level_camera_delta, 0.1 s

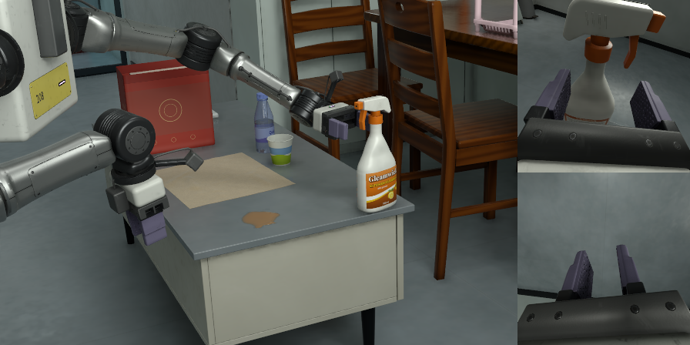R -215 501 1192, 8 98 15, 57 8 -82, 33. L 195 523 1786, 60 9 -79, -79 -1 -61, 76. Base. Camera 714, -2 33 94, 100 7 0

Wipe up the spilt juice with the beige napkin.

R500513553504489498490 L468513534512500509460 B500500500
